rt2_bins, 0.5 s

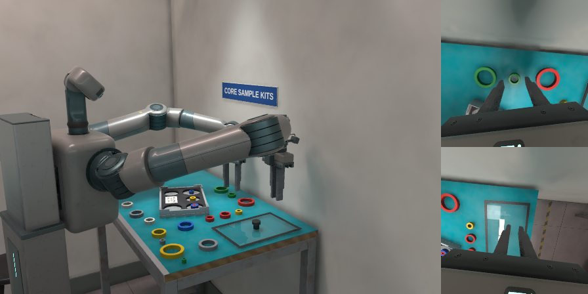R 600 -389 129, 0 0 -100, -26 -96 0, 22. L 715 -34 50, 0 0 -100, 2 -100 0, 59. Camera -435 -1243 612, 65 73 -22, 74 -67 -1

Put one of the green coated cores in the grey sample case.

0 128 128 128 128 128 128 211 128 128 108 128 128 128 138
